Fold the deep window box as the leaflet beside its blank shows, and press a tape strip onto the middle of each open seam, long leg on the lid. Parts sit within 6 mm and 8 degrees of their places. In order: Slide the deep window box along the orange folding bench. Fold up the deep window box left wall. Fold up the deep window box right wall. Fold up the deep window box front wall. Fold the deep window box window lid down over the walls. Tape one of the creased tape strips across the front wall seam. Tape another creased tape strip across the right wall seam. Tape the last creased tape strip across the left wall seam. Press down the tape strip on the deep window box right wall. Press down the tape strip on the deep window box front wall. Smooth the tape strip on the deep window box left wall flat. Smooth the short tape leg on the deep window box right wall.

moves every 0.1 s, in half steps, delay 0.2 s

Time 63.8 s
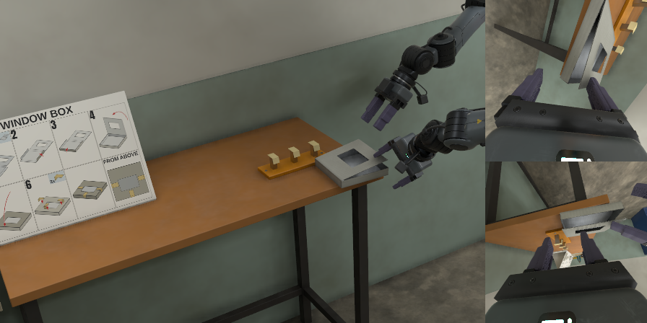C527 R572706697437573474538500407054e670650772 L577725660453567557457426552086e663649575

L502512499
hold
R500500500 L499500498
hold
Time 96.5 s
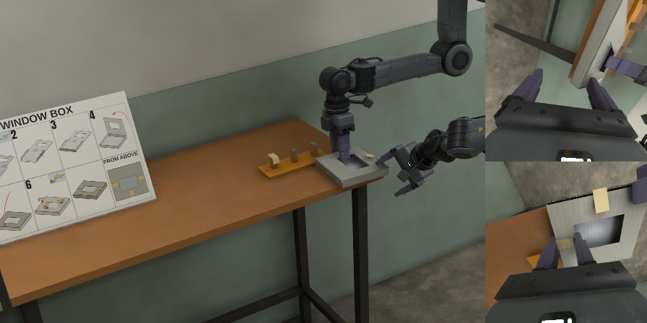C527 R550724685503600492538491408033e633671722 L578730661452566558458425551086e664651577

hold
hold
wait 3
R500494500
R501484502
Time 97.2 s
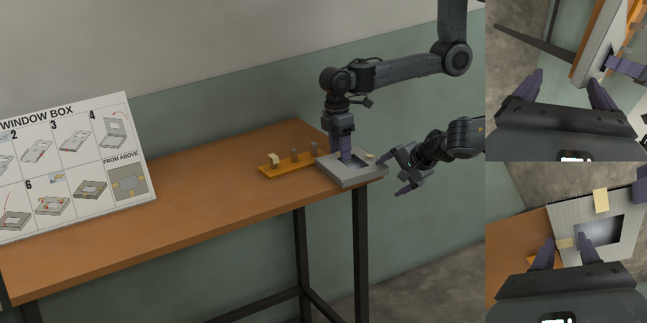C527 R550724685503600492538491408046e633671722 L578730661452566558458425551086e664651577

R499476503503500501500
R498470505507500501500
R490466502507510501500
R477464497505528502500
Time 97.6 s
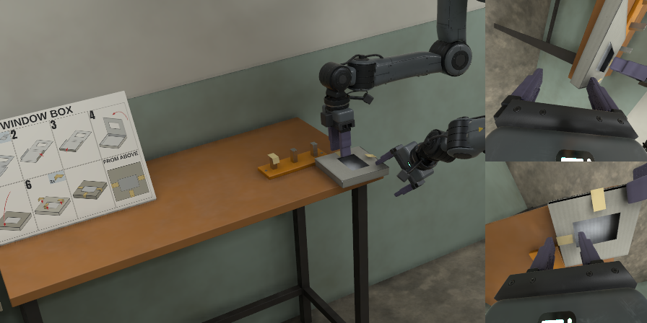C527 R550720686502600494538493408046e633671722 L578730661452566558458425551086e664651577

R459466492503548501500
R439470490502564499500
R425478485501572497500
R417488485502574499500
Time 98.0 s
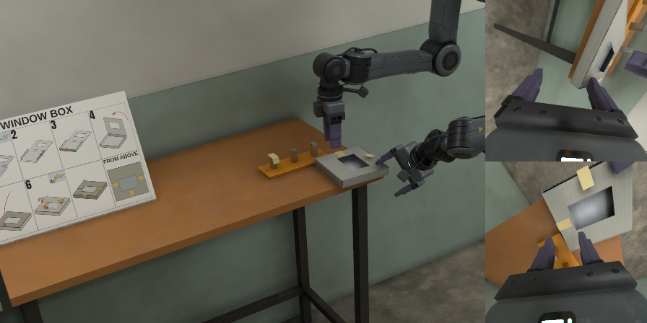C527 R543712685500600497512497401046e626671724 L578730661452566558458425551086e664651577

R414498484502574499500
R415500486502574499500
R415500486503574501500
R415502486503574501500
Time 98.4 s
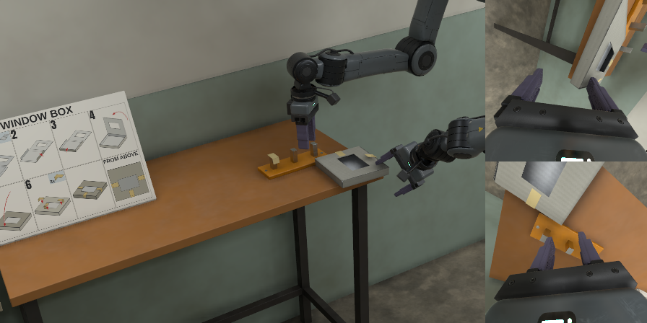C527 R524710681501600498456498410046e608667720 L578730661452566558458425551086e664651577

R423504484503568501500
R437506487502556499500
R459506492500536500500
R485504496501514502500
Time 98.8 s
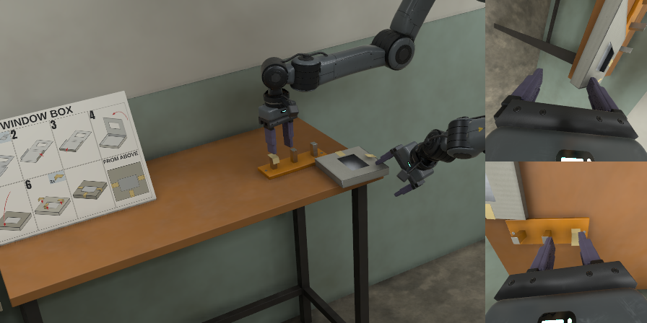C527 R507711678500600500416500446046e591658712 L578730661452566558458425551086e664651577

hold
hold
hold
R499508503
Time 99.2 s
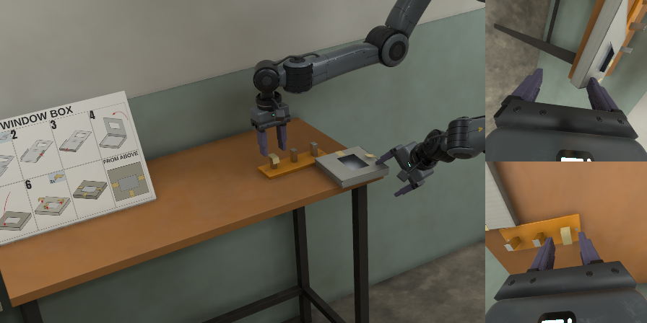C527 R503711678500600501410501456046e586654709 L578730661452566558458425551086e664651577

R501518502
R500518500
R500514500
R501508502
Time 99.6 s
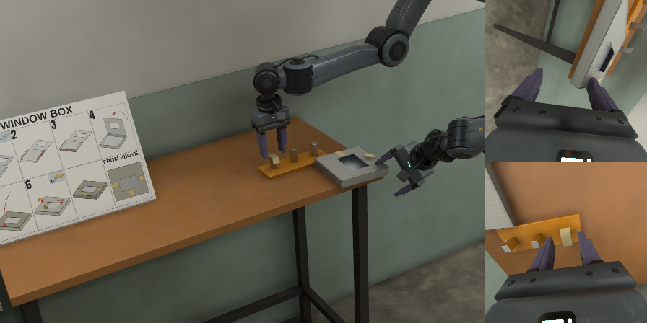C527 R503714678500600501411500455046e586654709 L578730661452566558458425551086e664651577

hold
R500500500
hold
R500500500500500500470
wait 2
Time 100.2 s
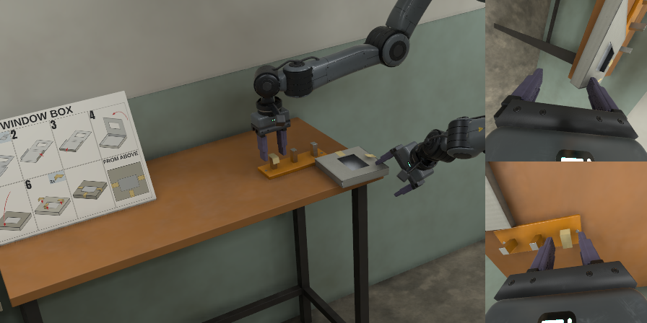C527 R503715678500600501411500455046e586654708 L578730661452566558458425551086e664651577

hold
hold
R503500501500500500496
hold
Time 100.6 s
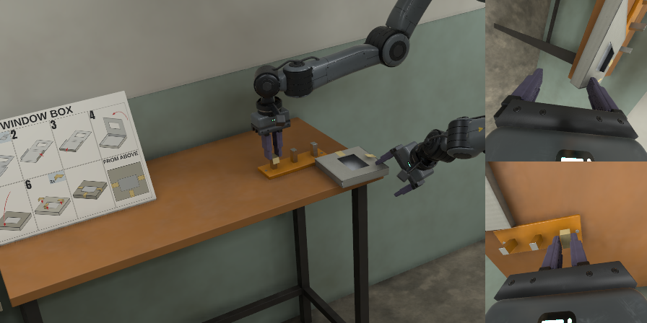C527 R503715678500600501411500455019e586654708 L578730661452566558458425551086e664651577

R500500500
hold
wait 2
R500492500
R500484500
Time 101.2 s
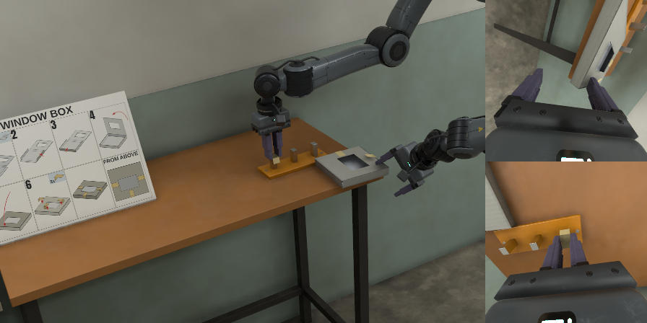C527 R503715678500600501411500455019e586654708 L578730661452566558458425551086e664651577

R500474500
R506472499
R526484490
R553502481499502498500
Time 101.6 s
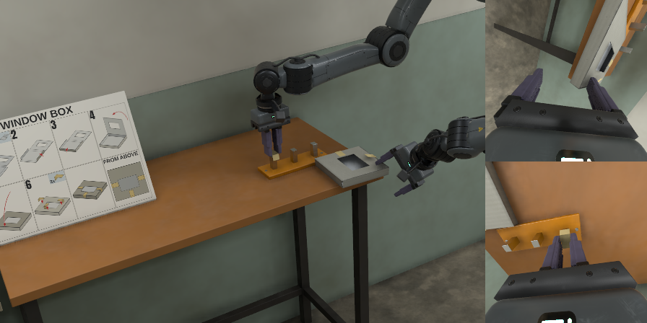C527 R503712678500600501411500455019e586654709 L578730661452566558458425551086e664651577

R579512471499504498500
R596516466500504500500
R605516464
R603516465499504498500
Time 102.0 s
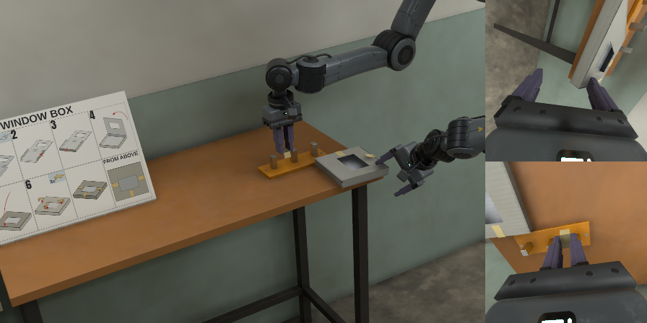C527 R513711674500600500410500457019e593659712 L578730661452566558458425551086e664651577

R600516464499504498500
R602516463
R602516463500504500500
R598514465
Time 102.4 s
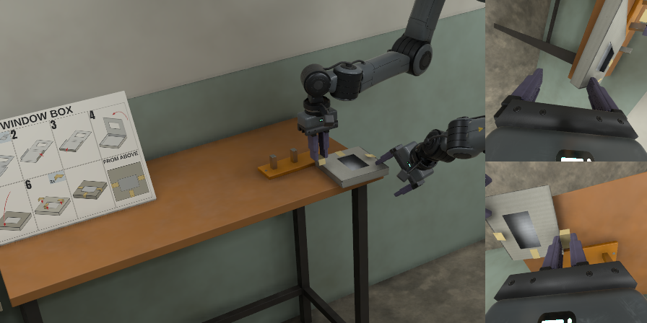C527 R536714666500600500409500459019e606666718 L578730661452567558458425551086e664651577

R584512471499502498500
R563510479499502498500
R534506487
R511500495
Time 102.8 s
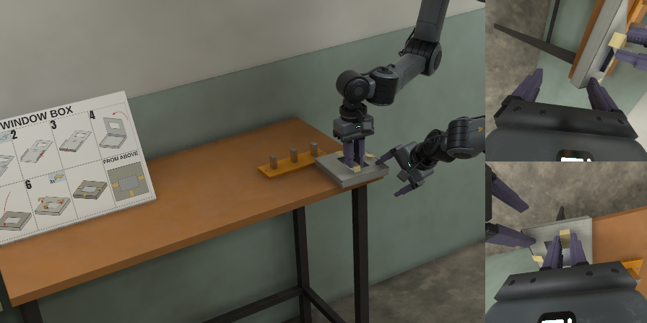C527 R557717658499600500408499461019e614669723 L578730661452567558458425551086e664651577

hold
hold
R499510503
R499518503
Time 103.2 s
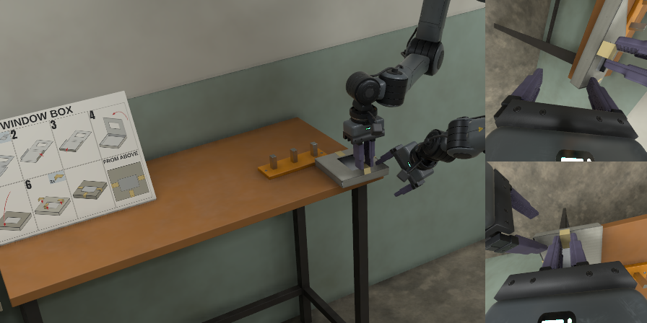C527 R562718657500600500408500461019e615669724 L578730661452567558458425551086e664651577

R499518503
R499512503
R498508501
R498504501
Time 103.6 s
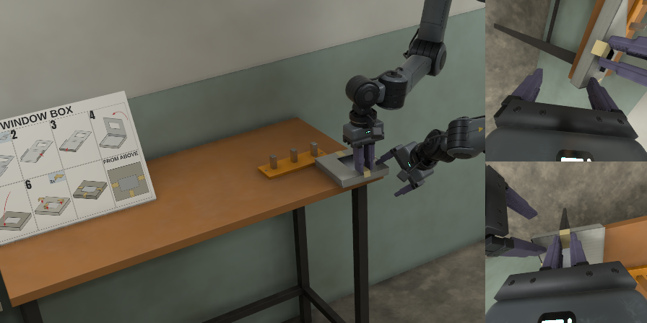C527 R562720657500600500408500461019e617669723 L578730661452566558458425551086e664651577

hold
hold
hold
R500500500502500499531
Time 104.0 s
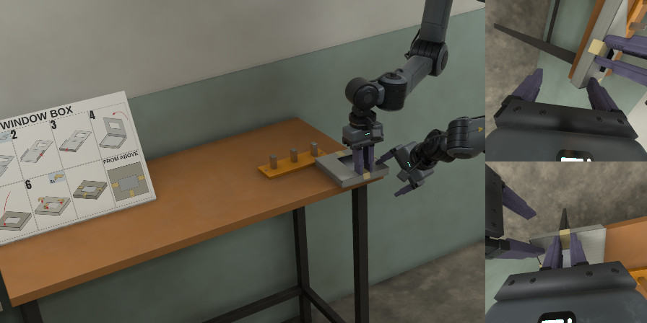C527 R561721657500600500408500461019e618670723 L578730661452567558458425551086e664651577

hold
hold
hold
hold
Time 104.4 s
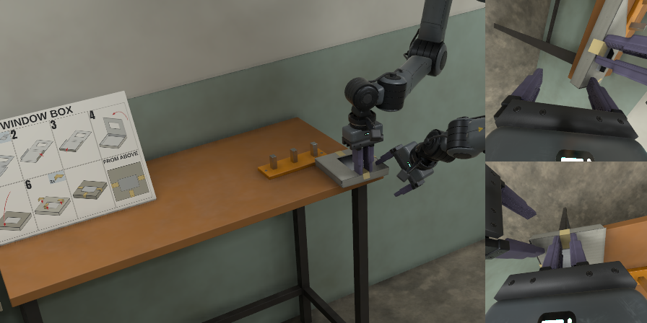C527 R561721657500600500408501461019e617669722 L578730661452566558458425551086e664651577

hold
hold
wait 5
R500496500
R501490502
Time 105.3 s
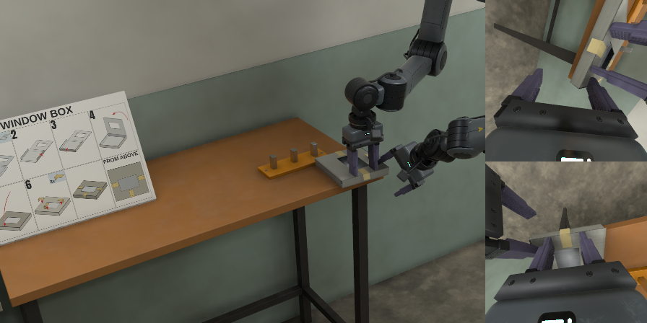C527 R561721657500600500408501461050e617669723 L578730661452566558458425551086e664651577

R501488502500488500500
R502492499502464499500
R502498499504438498500
R501498502504416498500
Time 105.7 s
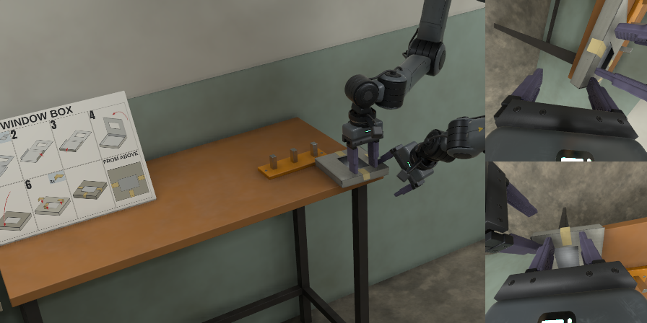C527 R561719657500600501411501454050e616669723 L578730661452566558458425551086e664651577

R501498502505406498500
R498496501505404498500
R498496501505404498500
R501498502505404498500
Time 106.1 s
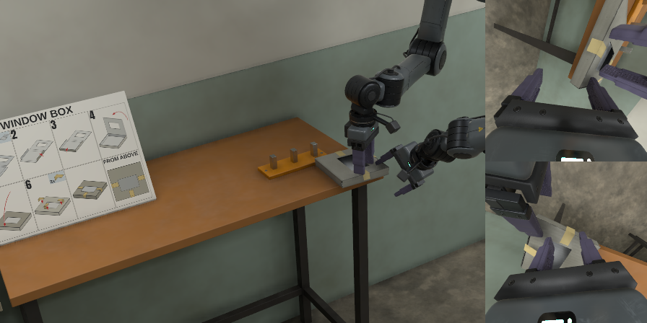C527 R561719658500600505465505406050e617670724 L578730661452566558458425551086e664651577

R501500502505412498500
R500498500504430498500
R500510500502454499500
R499534503500480500500
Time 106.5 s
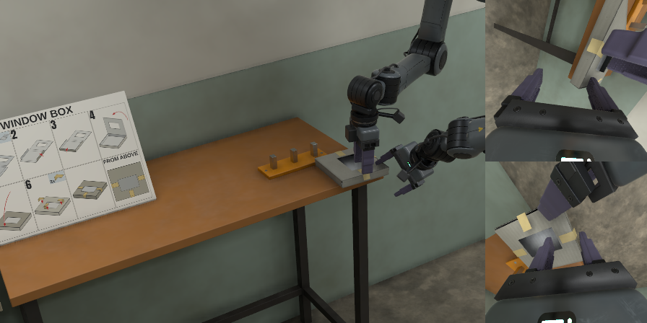C527 R561718658497600508524509403050e618670725 L578730661452566558458425551086e664651577

R500538504500496500500
hold
R500504500
hold
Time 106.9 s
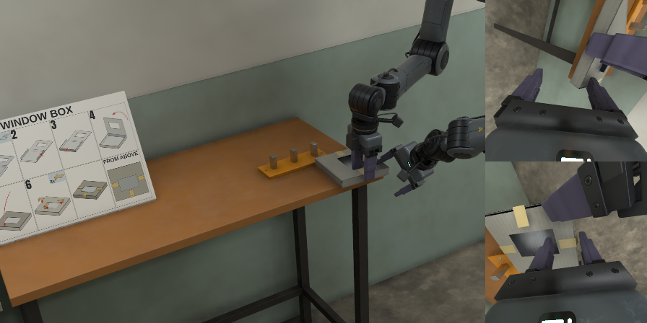C527 R561724658497600508538509408050e619670725 L578730661452566558458425551086e664651577

hold
R500498500500500500482
hold
R500500500
hold
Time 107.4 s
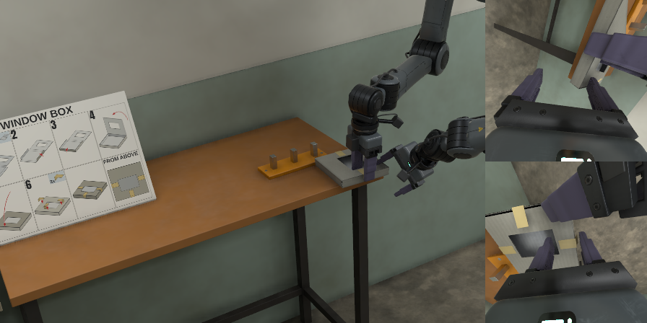C527 R561724658496600508538509408050e619670725 L578730661452566558458425551086e664651577

hold
hold
R500500500500500500497
hold
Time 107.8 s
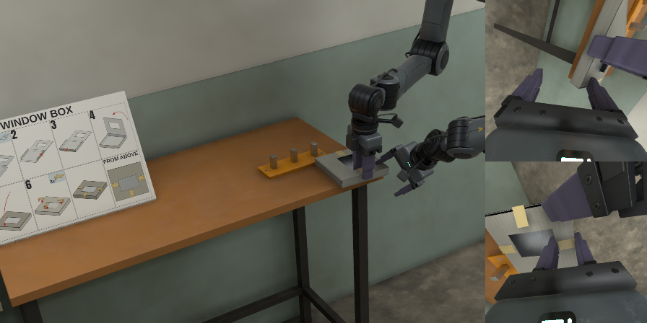C527 R561724658496600508538509408034e619670725 L578730661452566558458425551086e664651577

hold
hold
R500500500500500500513
hold
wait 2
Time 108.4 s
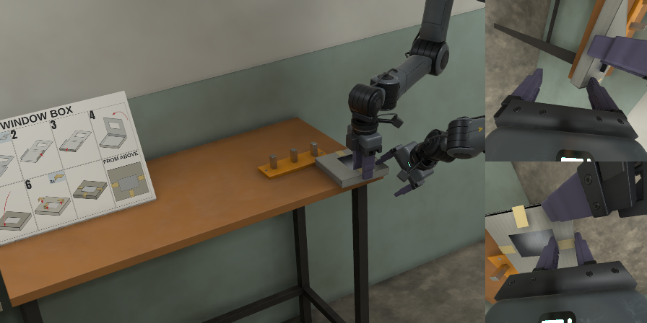C527 R561724658496600508538509408033e619670725 L578730661452566558458425551086e664651577

hold
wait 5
R502500499505500502500 L502506499
R500498500508502503500
R499498503511502504500 L504508498
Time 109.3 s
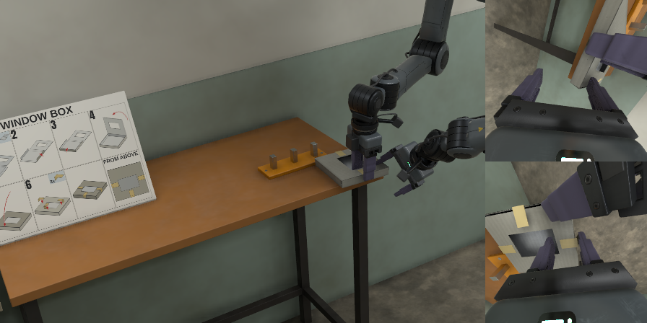C527 R561724658496600508538509408046e619670725 L578730661452566558458425551086e664651577

R500498504511500504500 L504510498
R500498504
R500500504
R500500504
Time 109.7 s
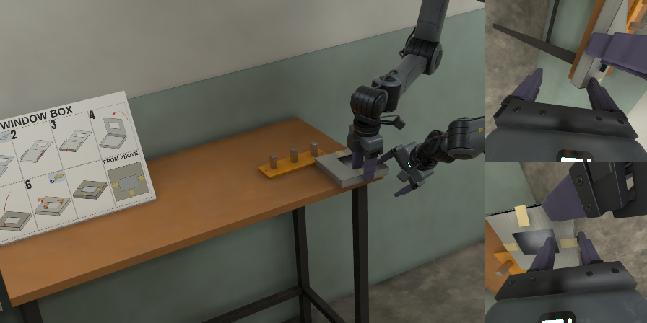C527 R561723659493598516537517409046e614669726 L578730661452566558458425551087e664651577

hold
R501500502
R501502502
hold
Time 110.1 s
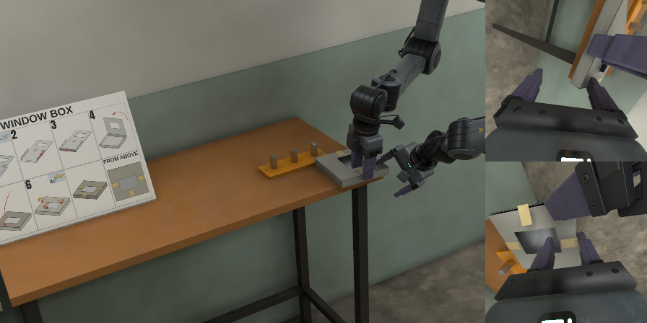C527 R560723659493599516537517409046e614669726 L578730661452566558458425551087e664651577

R501500502
hold
hold
hold
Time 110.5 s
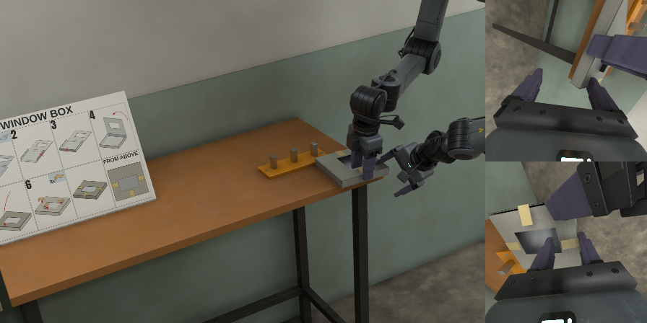C527 R560723660493599516537517409046e614669726 L578730661452566558458425551087e664651577

hold
R501500502
hold
hold
hold
R499500503
hold
hold
R499500503
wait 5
R500500500
R501500497
R502500495
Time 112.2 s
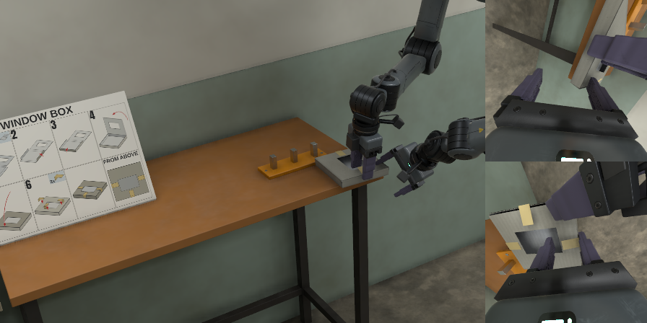C527 R560723660494599516537517409047e614669727 L578730661452566558458425551087e664651577

R504502494
R504502494
R503500497
hold
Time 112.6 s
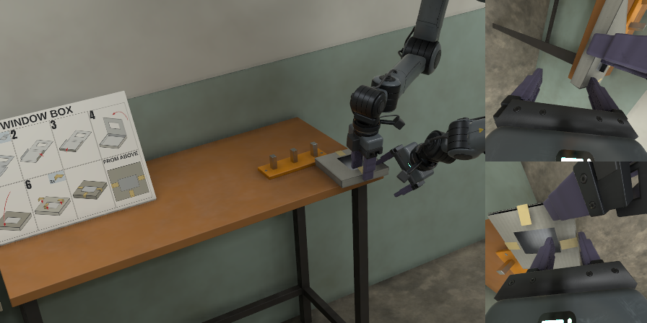C527 R561724659493599516537517409046e614669726 L578730661452566558458425551087e664651577

hold
hold
R500492500
R500484500
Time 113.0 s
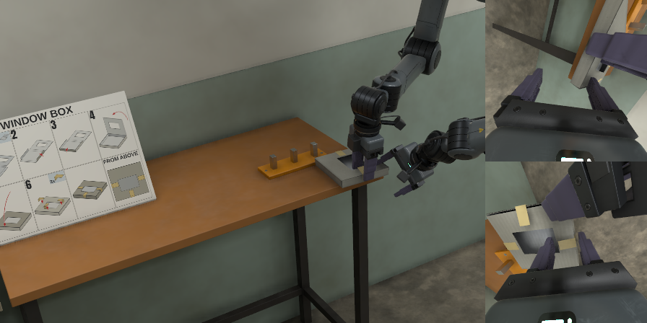C527 R561723658493599516537517409046e614669726 L578730661452566558458425551087e664651577

R500476500495500498500
R500472504491500495500
R494480520489500494500
R486490537484500494500
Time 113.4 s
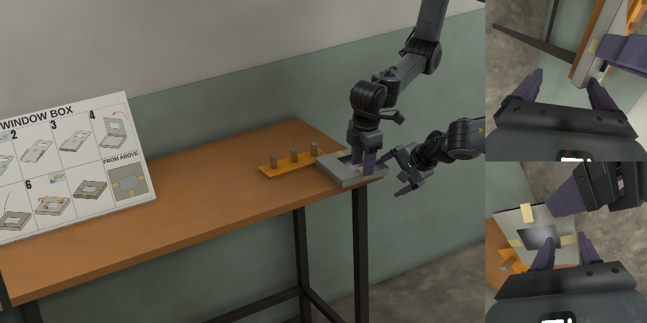C527 R561719659495599512537513408046e616669726 L578730661452566558458425551087e664651577

R480496553485500496500
R476500563489500496500
R473500567491500495500
R473500567489500496500
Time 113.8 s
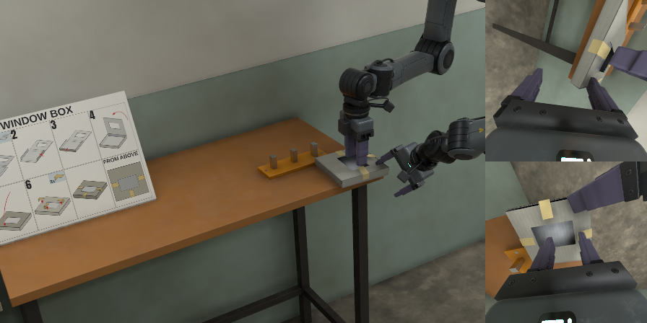C527 R557717668498600503538503407046e623671728 L578730661452566558458425551087e664651577

R474500564489500496500
R478504558487500495500
R486510537484500494500
R496516515483500492500
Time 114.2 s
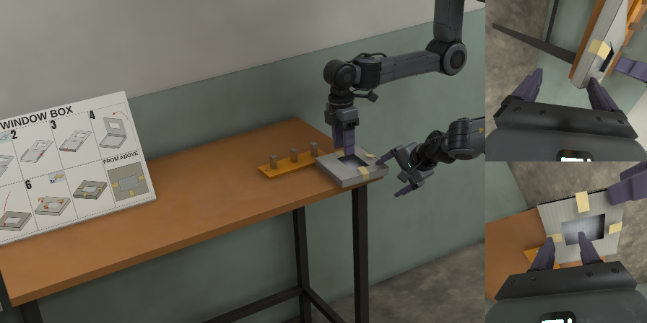C527 R551717682502600494538493408046e631671725 L578730661452566558458425551087e664651577

R499512503489500496500
hold
hold
hold
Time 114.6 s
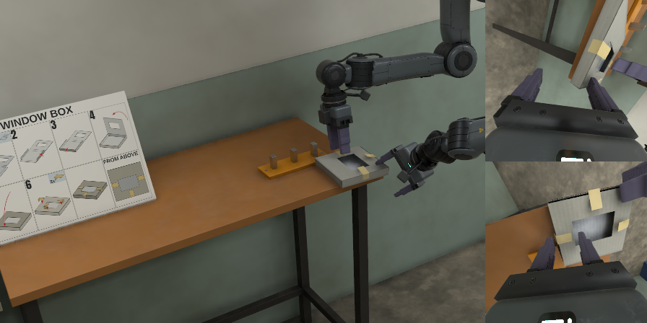C527 R550719686506598483537482409046e634670716 L578730661452566558458425551087e664651577

R502508499
R502518499
R502518499
R502514499
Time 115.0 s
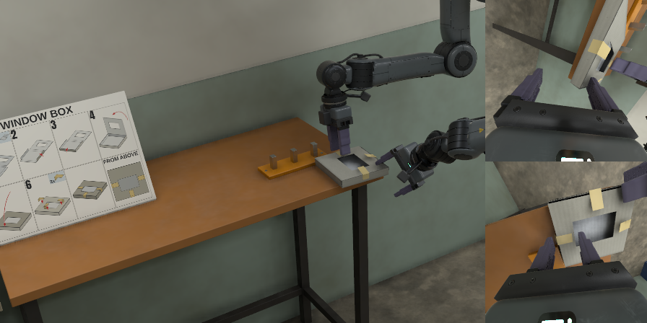C527 R550721686506599484537483409046e635670716 L578730661452566558458425551087e664651577

R503508497
R504504494
hold
R503500497
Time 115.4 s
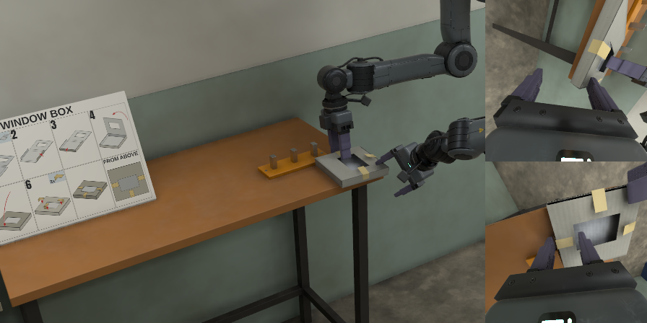C527 R550723685506599484537483409046e635670716 L578730661452566558458425551087e664651577

R503500497
R503500497
R503500497
R501500497
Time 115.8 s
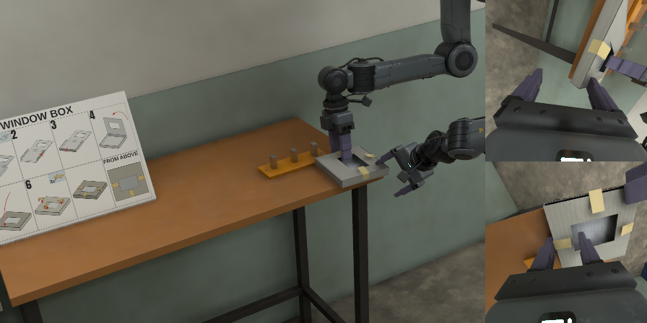C527 R551723684506599484537483409046e635670716 L578730661452566558458425551087e664651577

R501500497
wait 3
R503500497
hold
hold
